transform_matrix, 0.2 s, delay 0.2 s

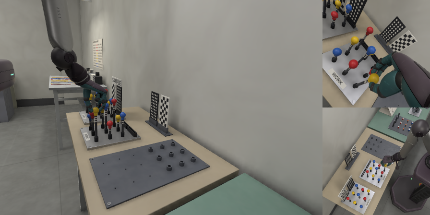R 391 176 988, 1 0 -100, 87 49 1, 20, tips 15 29 124, 24 63 126, 6 64 125, -10 43 56, -22 42 51. Base. Camera 369 -553 1208, 40 87 -27, 91 -40 8
matrix: -0.489 0.872 0.009 0.391 0.872 0.489 0.001 0.176 -0.003 0.009 -1.000 0.988; gripper: 0.020; thumb: 0.015 0.029 0.124; index: 0.024 0.063 0.126; middle: 0.006 0.064 0.125; ring: -0.010 0.043 0.056; little: -0.022 0.042 0.051
base: 0.000 0.000 0.000

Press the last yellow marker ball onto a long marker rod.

matrix: -0.489 0.872 0.002 0.389 0.872 0.489 0.000 0.176 -0.001 0.001 -1.000 0.977; gripper: 0.005; thumb: 0.018 0.054 0.115; index: 0.022 0.049 0.121; middle: 0.006 0.053 0.121; little: -0.021 0.042 0.051
